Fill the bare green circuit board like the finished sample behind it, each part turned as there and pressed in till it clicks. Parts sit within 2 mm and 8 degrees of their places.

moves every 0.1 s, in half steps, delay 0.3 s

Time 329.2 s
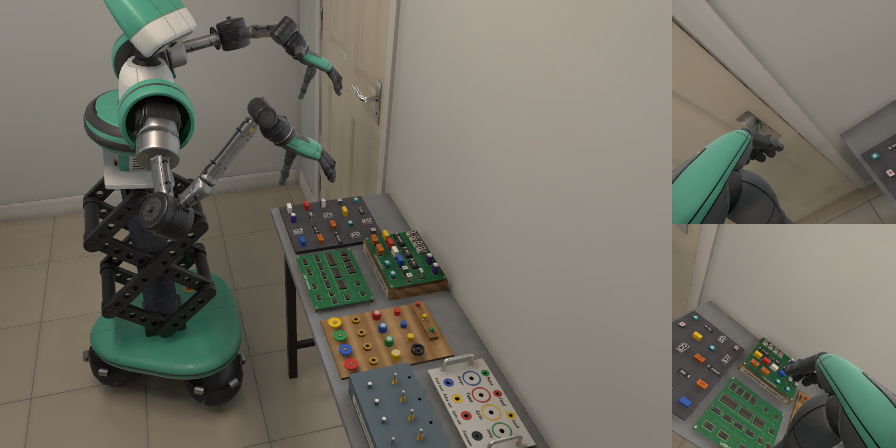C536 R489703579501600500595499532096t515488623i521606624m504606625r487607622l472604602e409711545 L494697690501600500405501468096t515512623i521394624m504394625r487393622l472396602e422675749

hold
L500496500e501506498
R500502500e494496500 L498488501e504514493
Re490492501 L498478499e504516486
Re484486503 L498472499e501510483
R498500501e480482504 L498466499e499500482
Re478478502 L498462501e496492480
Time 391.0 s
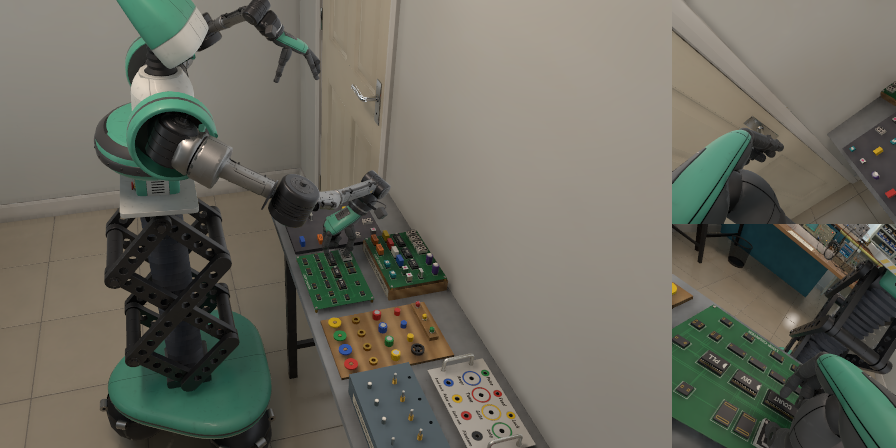C536 R510771588501600493404499472018t516524624i515571625m507544574r490540566l479539560e484697543 L477680678501600500404501473096t515512623i521394624m504394625r487393622l472396602e402667730

Rt497495502
R496518496t497494502
R496506498
R498498500
R502494502500504506500t497495501
R506490510500514504500
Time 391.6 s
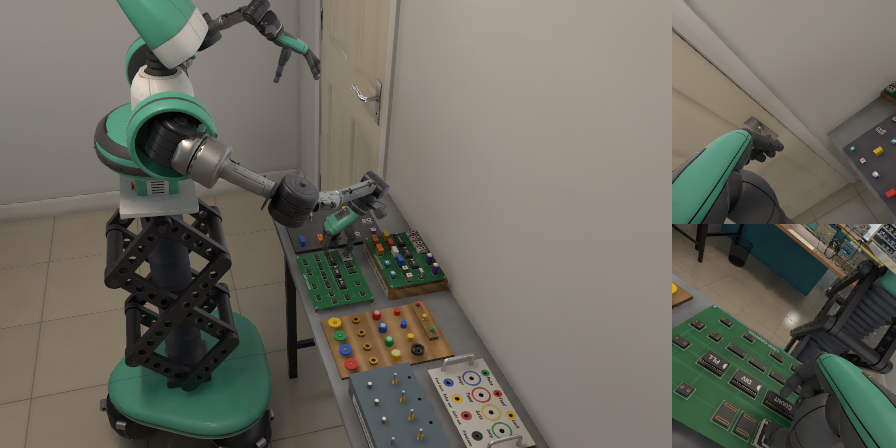C536 R510771588501600493404499472019t516523624i515571625m507544574r490540566l479539560e484697542 L477680678501600500404501473096t515512623i521394624m504394625r487393622l472396602e402667730

R508488516500526502500t500499500
R510488524498544500500t502503499
R514488530500562498500t502504499
R517490536500574498500e498500492
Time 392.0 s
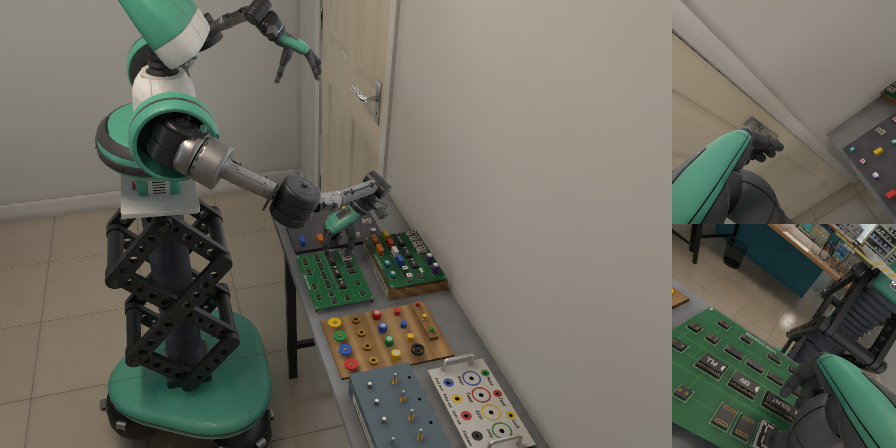C536 R510770589498600493403497476024t513518625i515571625m507544574r490540566l479539560e484697543 L478680678501600500404501473096t515512623i521394624m504394625r487393622l472396602e402667730

R521492538500578498500e498500486
R521492542500578498500t500501500e496504480
R519496544500578498500e492508474
R521496544500580496500
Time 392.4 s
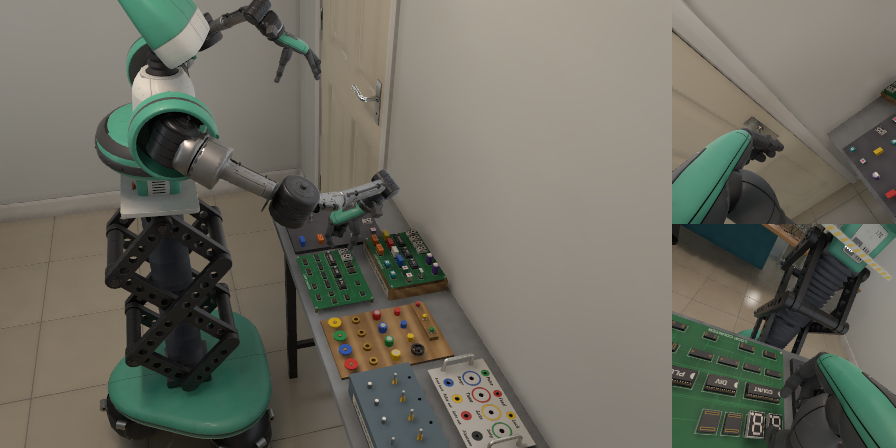C536 R513767595496600494401497515021t515521625i515571625m507544574r490540566l479539560e484698543 L478680678501600500404501473096t515512623i521394624m504394625r487393622l472396602e402667730

R521496544502580496500
R521498542502580496500
R521498542502578496500
R521500544500578494500
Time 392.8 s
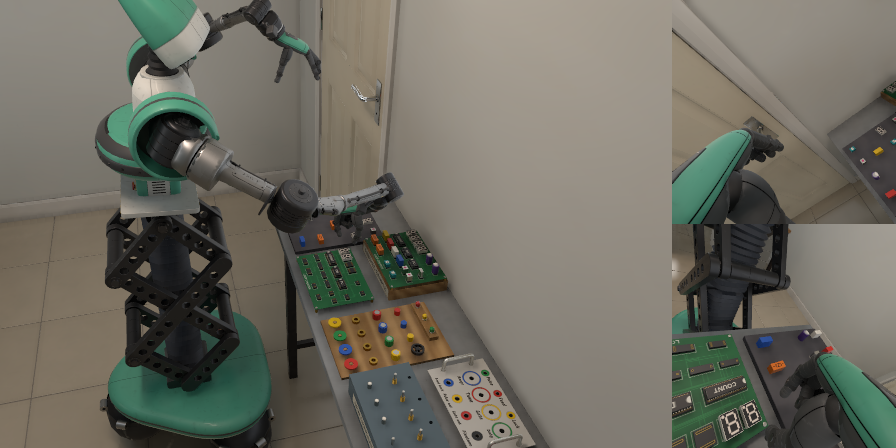C536 R517766604495600495423499564020t515522625i515571625m507544574r490540566l479539560e482699539 L478680678501600500404501473096t515512623i521394624m504394625r487393622l472396602e402667730

R519500544500578494500
R519500544502580494500e492498474
R519502542500580496500
R519502544500580496500
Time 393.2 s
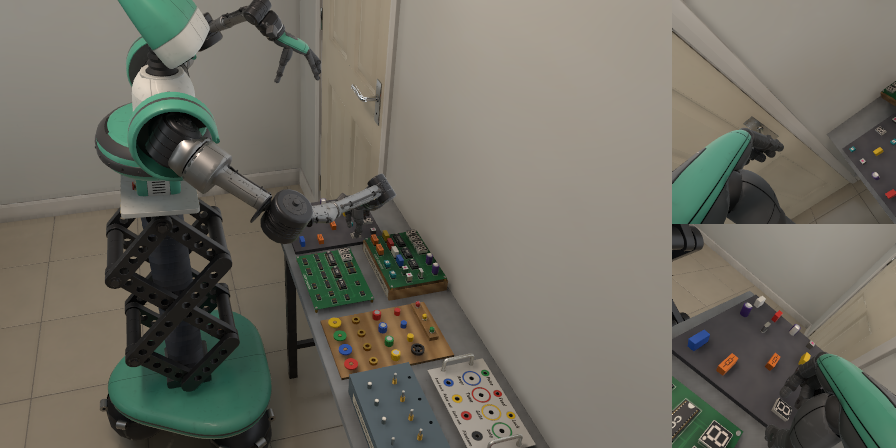C536 R522766612496600498468500595020t515522625i515571625m507544574r490540566l479539560e479701532 L478680678501600500404501473096t515512623i521394624m504394625r487393622l472396602e402667730

R519504546500578496500
R519504546502578494500
R519504546500578496500
R517506544500580496500
